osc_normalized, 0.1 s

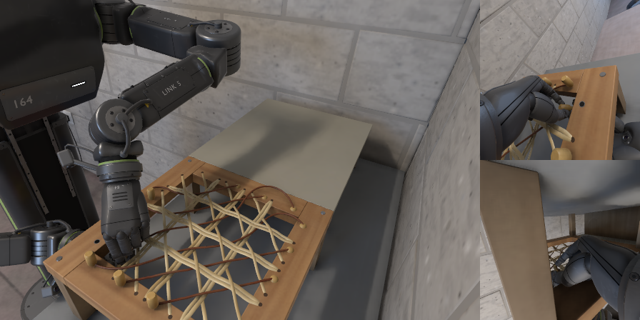R 428 -149 850, 76 -31 57, 56 75 -34, 6, tips 13 26 105, 13 52 106, 6 37 56, -9 34 51, -19 33 46. L 437 -143 876, 2 -6 -100, -73 68 -6, 2, tips 13 -30 105, 13 -51 105, 6 -38 53, -9 -35 47, -18 -35 43. Base. Camera 731 -315 1261, -39 73 -56, 87 49 3

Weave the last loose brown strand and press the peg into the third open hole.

[-0.004, -0.002, -0.027, -0.013, 0.040, 0.000, 0.84, 0.000, 0.000, 0.000, 0.000, 0.000, 0.000, 0.000, 0.000, 0.000, 0.001, -0.003, 0.010, 0.000, 0.000, 0.000, 0.019, 0.014, 0.094, 0.035, -0.061, -0.070, 1.00, 0.000, 0.000, 0.000, 0.000, 0.000, 0.000, 0.000, 0.000, 0.000, 0.000, 0.000, 0.000, 0.000, 0.000, 0.000, 0.000, 0.000, 0.000]
